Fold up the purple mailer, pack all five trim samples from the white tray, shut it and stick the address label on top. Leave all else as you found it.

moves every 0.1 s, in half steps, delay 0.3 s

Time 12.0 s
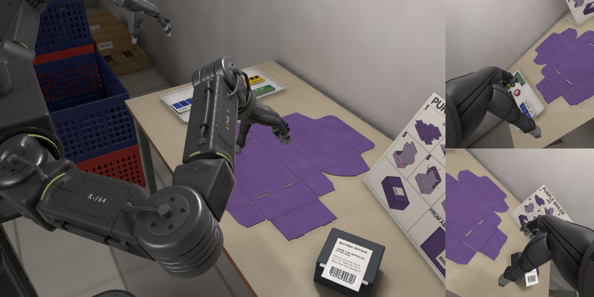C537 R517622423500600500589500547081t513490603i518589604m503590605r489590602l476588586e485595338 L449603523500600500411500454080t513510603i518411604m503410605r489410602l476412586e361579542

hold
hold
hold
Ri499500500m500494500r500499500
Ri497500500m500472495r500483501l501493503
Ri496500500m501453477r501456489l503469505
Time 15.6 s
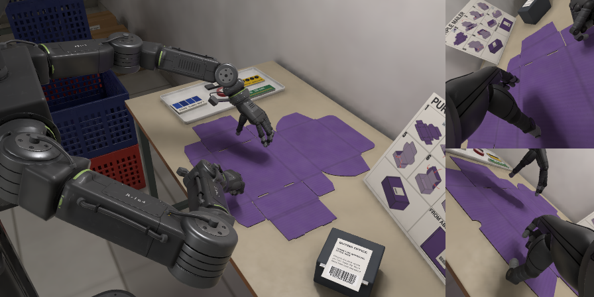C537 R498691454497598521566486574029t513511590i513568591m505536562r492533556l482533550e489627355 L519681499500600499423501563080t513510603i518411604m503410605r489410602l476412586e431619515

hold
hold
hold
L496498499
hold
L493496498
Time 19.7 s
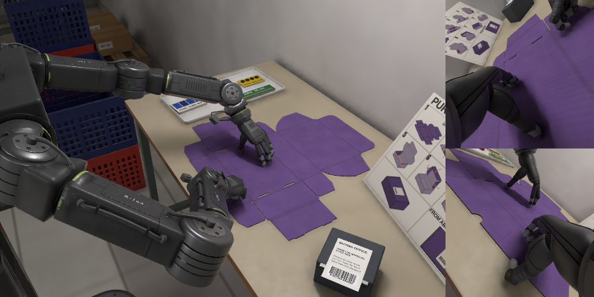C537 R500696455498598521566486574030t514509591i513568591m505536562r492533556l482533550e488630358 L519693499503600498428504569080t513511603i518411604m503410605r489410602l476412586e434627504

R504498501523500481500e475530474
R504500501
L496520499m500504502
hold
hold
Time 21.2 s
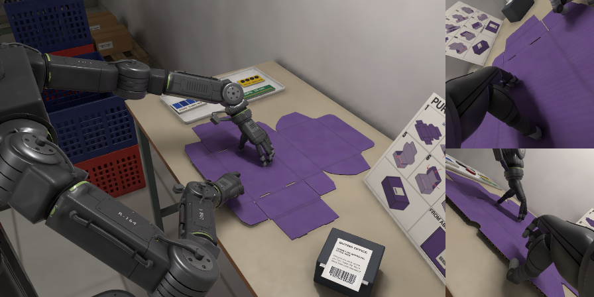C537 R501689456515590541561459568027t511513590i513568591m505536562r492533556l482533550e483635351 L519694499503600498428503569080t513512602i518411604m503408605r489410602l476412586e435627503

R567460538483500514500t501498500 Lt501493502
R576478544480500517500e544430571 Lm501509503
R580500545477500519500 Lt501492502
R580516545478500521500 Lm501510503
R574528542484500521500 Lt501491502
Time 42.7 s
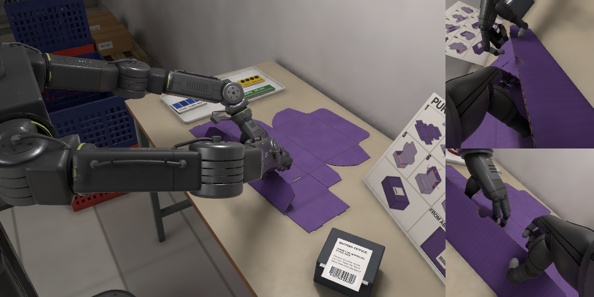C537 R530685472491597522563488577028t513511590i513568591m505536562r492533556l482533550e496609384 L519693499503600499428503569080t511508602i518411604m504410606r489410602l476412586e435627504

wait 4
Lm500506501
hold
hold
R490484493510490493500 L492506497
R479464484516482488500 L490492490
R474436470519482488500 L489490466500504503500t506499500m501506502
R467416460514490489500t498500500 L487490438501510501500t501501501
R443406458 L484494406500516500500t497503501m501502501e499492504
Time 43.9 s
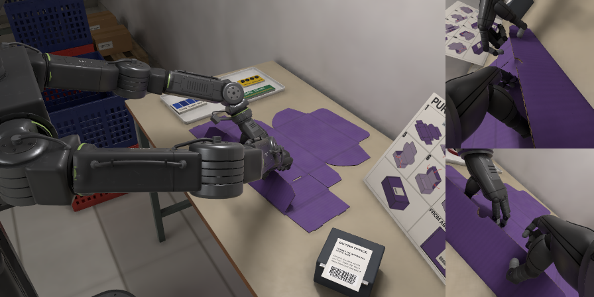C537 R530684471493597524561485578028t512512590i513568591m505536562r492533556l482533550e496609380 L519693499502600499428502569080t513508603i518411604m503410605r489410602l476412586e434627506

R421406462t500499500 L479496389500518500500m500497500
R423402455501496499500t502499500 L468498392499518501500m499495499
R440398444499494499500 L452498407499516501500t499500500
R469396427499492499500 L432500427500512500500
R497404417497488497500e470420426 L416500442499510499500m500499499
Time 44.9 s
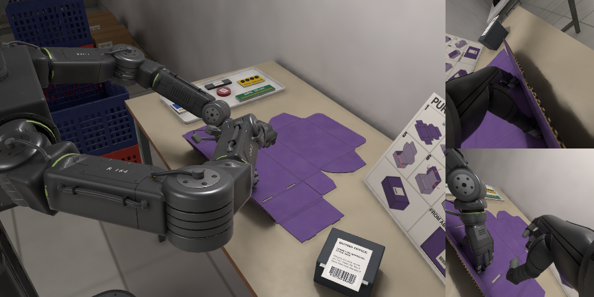C537 R519647447498595530548475584028t513511590i513568591m505536562r492533556l482533550e488592343 L501692468502600499441502581080t512510603i517411604m503411605r489410602l476412586e426620520

R537612498490462481500 L407500456499506501500
R517626517492462480500 L413500459499506501500
R502630525492462480500 L420498463499506501500e488490514
R494630528492462480500e512578558 L433498471500506503500t500501500
R488624528490462479500 L449500477
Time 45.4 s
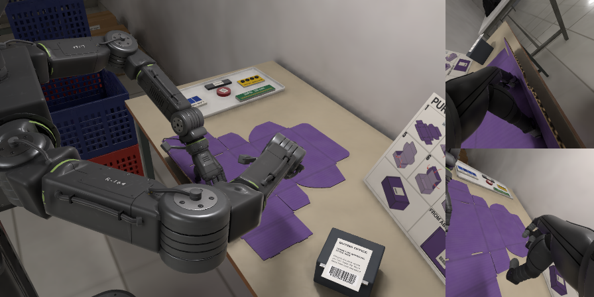C537 R532660438502597524522476595028t513511590i513568591m505536562r492533556l482533550e490605346 L481692458502600499445502584080t512510603i518411604m503410605r489410602l476412586e422616526

R488610522490462479500 L469500485
R488592517490466481500 L485500493500502500500
R491558508493476487500
L499500504500500500500
R496506501 L511498534500490500500
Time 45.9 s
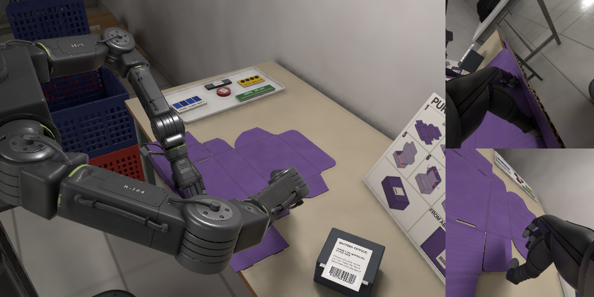C537 R532687444510598519491482598028t513511590i513568591m505536562r492533556l482533550e491621358 L470692452501600499448501585080t512511603i518411604m503410605r489410602l476412586e420615528

L524498568500480500500
L535496594500474500500
R499498501 L539496601500472500500
L541496602500472500500
L538496597500474500500
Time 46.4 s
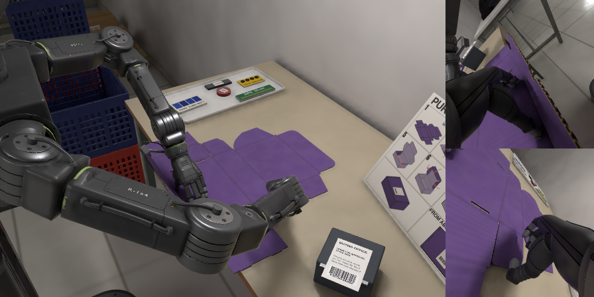C537 R531693444512598518483484597028t513511590i513568591m505536562r492533556l482533550e491623360 L472692459501600499442501582080t512511603i518411604m503410605r489410602l476412586e416614531

L526496567500482500500
L511498534501490499500
hold
hold
hold
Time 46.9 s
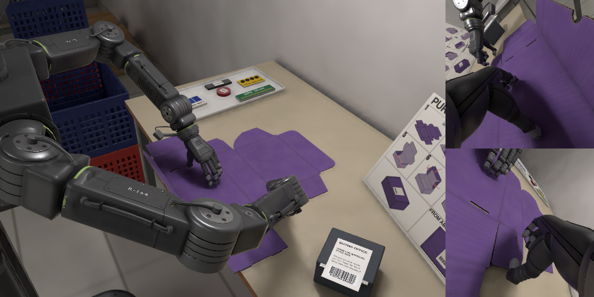C537 R531693445512598518483485597028t513511590i513568591m505536562r492533556l482533550e491623360 L480691479501600499428501570080t512511603i518411604m503410605r489410602l476412586e411613535

hold
hold
R497496500 L500500500
hold
R496496499
hold
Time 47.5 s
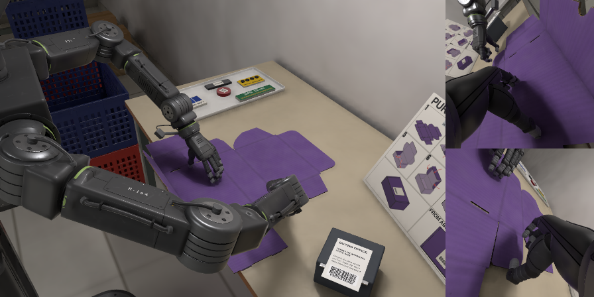C537 R531693445512598518483485597028t513511590i513568591m505536562r492533556l482533550e491623360 L481692479501600499428501569080t512511603i518411604m503410605r489410602l476412586e411613535

hold
hold
L499502496
L507512482499498499500
L516522468499496499500
L516518471
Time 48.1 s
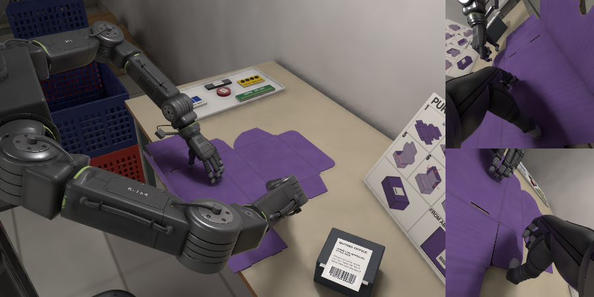C537 R531692444512598518483485597028t513511590i513568591m505536562r492533556l482533550e491623360 L481692479501600499428501569080t512511603i518411604m503410605r489410602l476412586e411613535

Lt500499500
L502512493500498503500
Lt501497501m501495500
L497512497m501494500
Lt501496502m501492501
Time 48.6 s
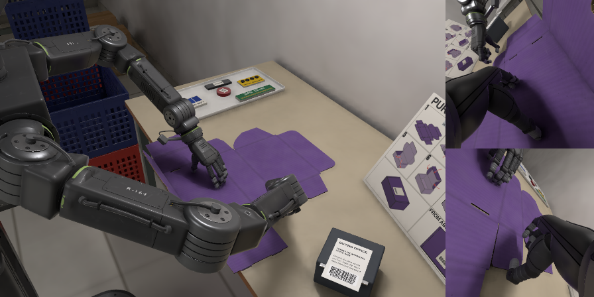C537 R531692445513598518483485597028t513511590i513568591m505536562r492533556l482533550e491623360 L484693475503600498427504568080t512513602i518411604m503414605r489410602l476412586e414615532

hold
L497512497m501491501
L497516497t502496501m501493500
L497520497t502495501
Lm501492500
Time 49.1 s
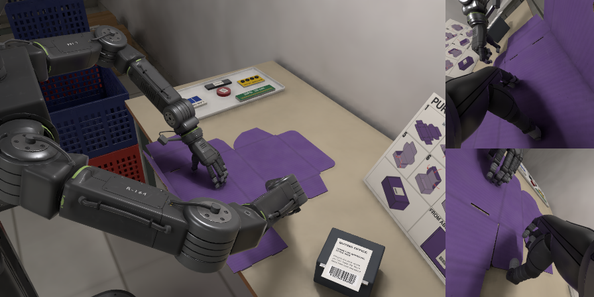C537 R531692445513598518483485597028t513511590i513568591m505536562r492533556l482533550e491623360 L484693475503600497426504567080t512512603i518411604m503412605r489410602l476412586e414616532

L497520497t502494502
hold
Lt502494502
hold
R503500497 Lm500492499
R514500486500496500500 L497524497t502493502
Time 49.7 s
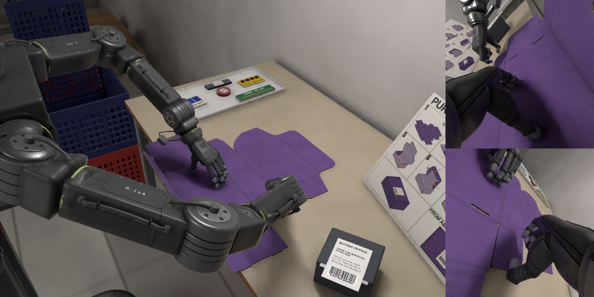C537 R531692445513598518483485597028t513511590i513568591m505536562r492533556l482533550e491623360 L484693475504600497426504567080t512512603i518411604m504411605r489410602l476412586e414616532

R526502475
R524516476500496500500 L497524497t502492503
R513530487
R503528500 Lt503490503m500497501
R498518507 Lm500498501
R494506514 Lt503490503
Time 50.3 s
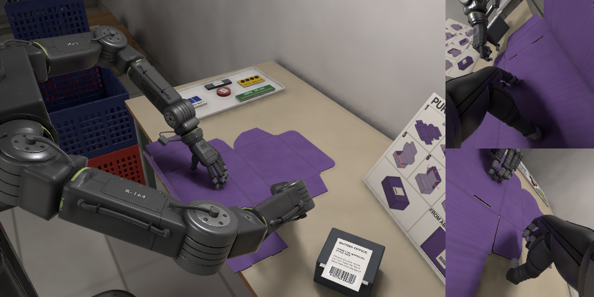C537 R534694441512598518480485597028t513511590i513568591m505536562r492533556l482533550e491626361 L484694475503600498426504567080t512513602i518411604m504407604r489410602l476412586e414616532

R490502518503500500500 Lt503489503m500499501
R490498515513500502500 Lm500500501
R496496507524500505500e489522491 Lm500501502
R497494503532500508500 Lt503488504
R499494501535500508500t502502500 Lt503487504m500501502
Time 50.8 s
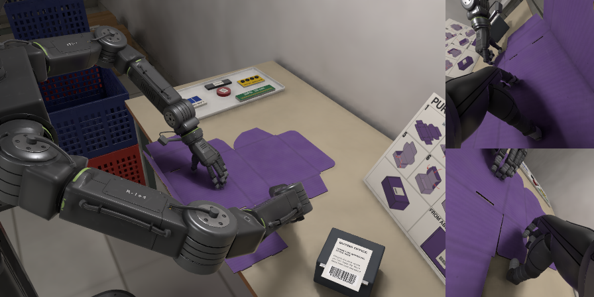C537 R533696443512597520480483597030t512510591i513568591m505536562r492533556l482533550e490628362 L484694475503600498426504567080t512513602i518411604m504407604r489410602l476412586e414616532

R500492503531500506500 L496524499m500502502
R500492503525500506500t503503499 Lt503486504
R499488504517500503500t503504499
R497484506e493512493 Lt503486504m500503502
R496474510t503505498 Lt503485504
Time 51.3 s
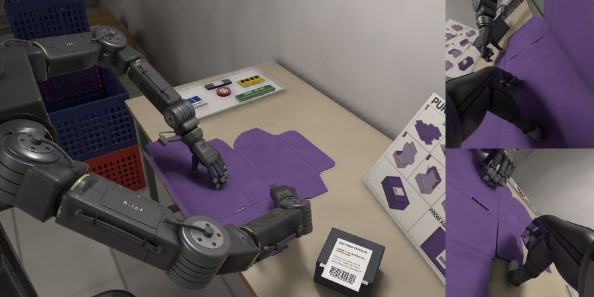C537 R533694443508591540482461590031t512509591i513568591m505536562r492533556l482533550e487634360 L484693475504600498426504567080t512513602i518411604m503408605r489410602l476412586e414616532

R494468514 Lm500504502
R490458521497500500500
R484454529489500500500t502505498 Lt504484504m500505502
R475448549476504495500
R465452570468508492500 Lt504483504
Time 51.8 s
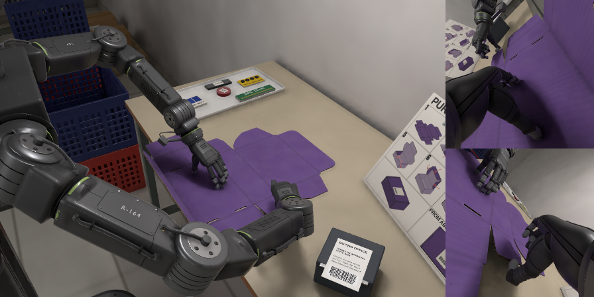C537 R532688444508590543482459589029t513511591i513568591m505536562r492533556l482533550e486633357 L484693475504600498426504567080t512513602i518411604m503408605r489410602l476412586e414616532

R456470587463514491500t502502499 Lm500506502
R453498595462518490500e538402580 L496526501t504483504
R456514593466522488500t501499500e534402607 Lt504482504m501507503
R458530586472522488500t500498500e521412622 Lt504482504m500508503
R461550577479524490500e507448625
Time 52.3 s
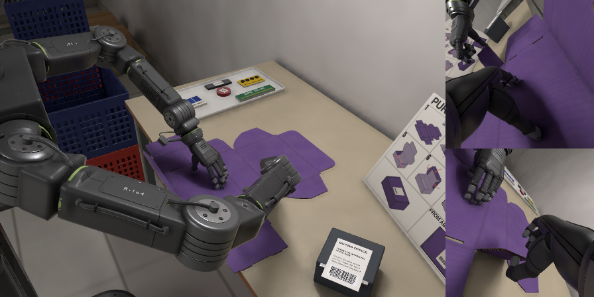C537 R525681458514597520487482597025t515514589i513568591m505536562r492533556l482533550e494618364 L484693475503600498426504567080t513512603i518411604m503408605r489410602l476412586e414616532

R468562567483522491500t500497500 L496528499m500510503
R480550545489516494500t499498500 Lt503482504
Rt499498500 L496526499m500511503
Rt499498500
Lm499512503
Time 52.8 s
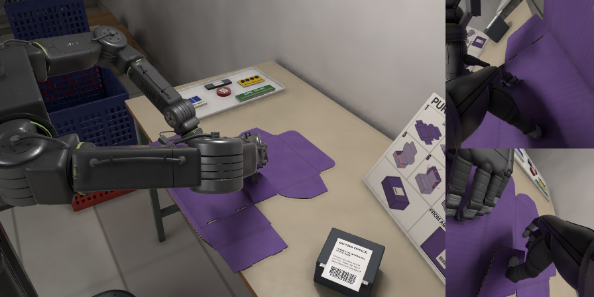C537 R518690473523597501502499600028t514512590i513568591m505536562r492533556l482533550e495608388 L484693475503600498426504567080t513512603i518411604m504407605r489410602l476412586e415616532

hold
Lt503481504m499513503
Rt499499500
R501504499 Lm500514503
R504506499 Lt503480504
Lm500515502
Rt500501500
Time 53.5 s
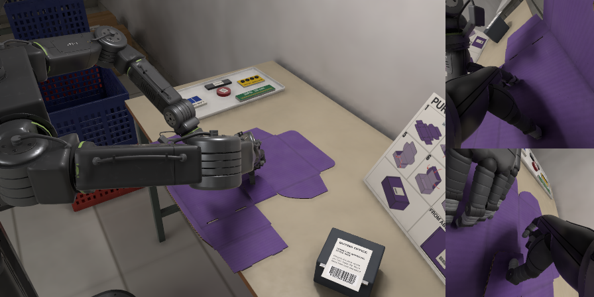C537 R518691474524597500503499600030t513510591i513568591m505536562r492533556l482533550e495609389 L484693475503600498426504568080t513512603i518411604m503408605r489410602l476412586e414616532

R501502499 Lm500516502
Rt501501500 Lm500516503
Lm500517503
R501488499 Lt502480504
R504450493 Lm500518503
R504412487
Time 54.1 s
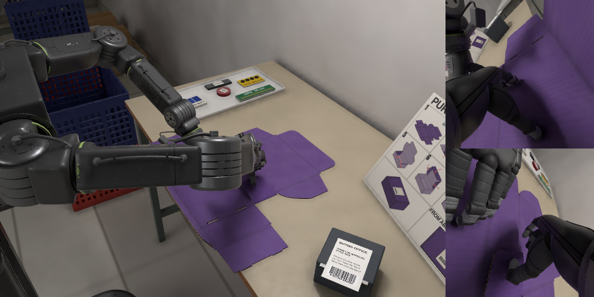C537 R518692473524597500503499600029t513511591i513568591m505536562r492533556l482533550e495609389 L484693475503600498426504567080t513512603i518411604m503408604r489410602l476412586e415616532

R498400477504506501500e506434452
R482414467508514506500 Lt502481504m500519503
R467444451514522509500
R460474439518530513500 Lm500520503
R463498424522534514500
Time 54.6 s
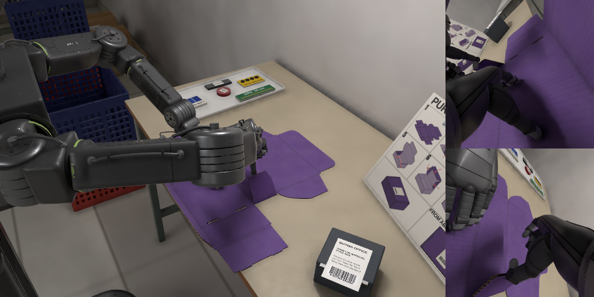C537 R517676470523597501506497600029t513511591i513568591m505536562r492533556l482533550e496600381 L484693475503600498426504567080t513512603i518411604m503408605r489410602l476412586e415616532

R469514413524536516500 Lt502482504
R477526405524536516500 Lm500521503
R483536396522536514500
R489544391522536514500
R490550387524536513500 Lm500521502
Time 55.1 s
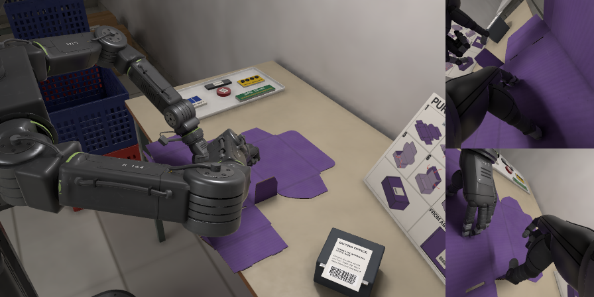C537 R509675454515598512531483594029t513511591i513568591m505536562r492533556l482533550e493608357 L484693475503600498426504567080t513512603i518411604m503409605r489410602l476412586e415616532

R492554385524536513500 Lt501483504
R489554385522536514500 Lm500521502
R483550388522536514500 Lm500521502
R476544395522536514500
R463532407522536514500e436496434 Lt502483504m501521502
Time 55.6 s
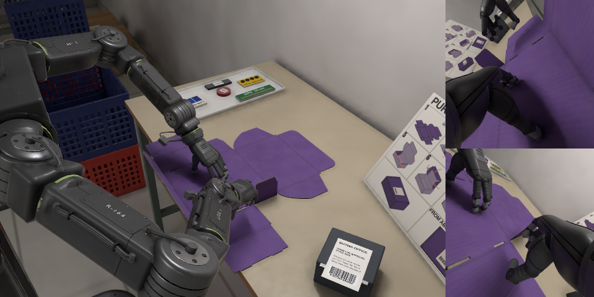C537 R507685431510596526557473578029t513511591i513568591m505536562r492533556l482533550e480620333 L484693474504600498426504567080t512513602i518411604m503410605r489410602l476412586e415616532

R449520421521536513500e448484447
R429500444521536513500e455482457
R417486466522534514500e464484465
R421482487521532513500e478494480
R435486502520528512500 Lm501522502
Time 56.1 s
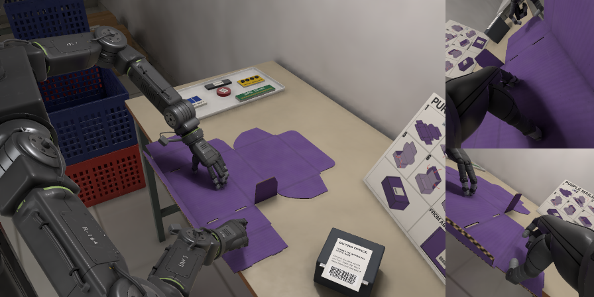C537 R498691411510591539578469554029t513511591i513568591m505536562r492533556l482533550e466619319 L484693474504600497426504567080t512513602i518411604m503410605r489410602l476412586e415616532

R460492505513518507500 Lt502484504
hold
hold
hold
hold
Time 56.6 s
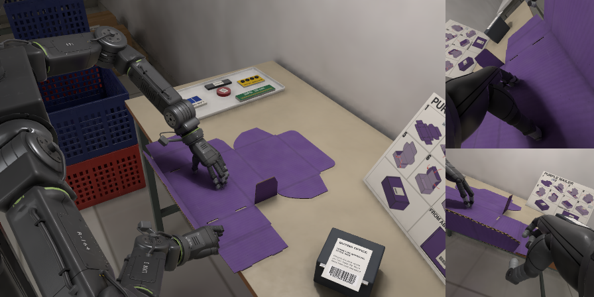C537 R486687410511587548588469535029t513511591i513568591m505536562r492533556l482533550e463619316 L484693474504600498426504567080t512513602i518411604m503410605r489410602l476412586e415616532

hold
R500500503
R500500506
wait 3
R528510523 Lm501523503
R554520545
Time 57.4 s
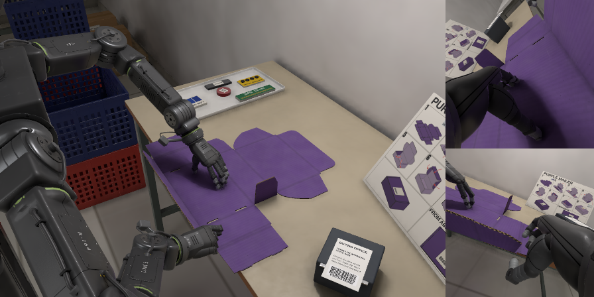C537 R485687410511587548588469535029t513511591i513568591m505536562r492533556l482533550e463619316 L484693474504600498426504567080t512513602i518411604m503410605r489410602l476412586e415616532

R571518570493498501500 Lt502485504
R568508582484494504500 Lm501523502
R548498596474488508500 L491528503
R522494604466482511500
R494498609462480512500e573520607
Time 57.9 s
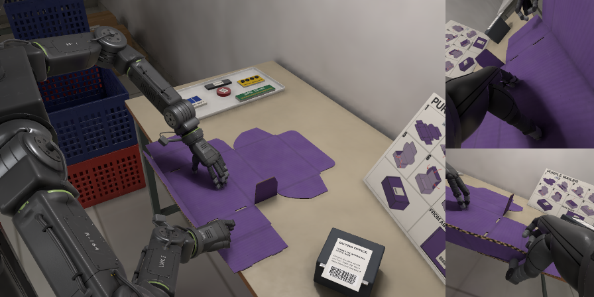C537 R496690420510589546588471537029t513511591i513568591m505536562r492533556l482533550e468626324 L484693474504600497426505567080t513512603i518411604m503410606r489410602l476412586e414616532

R473504604460478514500 L491528503m501522501
R450516593466482516500 Lt501485504
R439522578473488518500
R451520550 L491528503t501484504
R474510525491498506500 Lm500521501
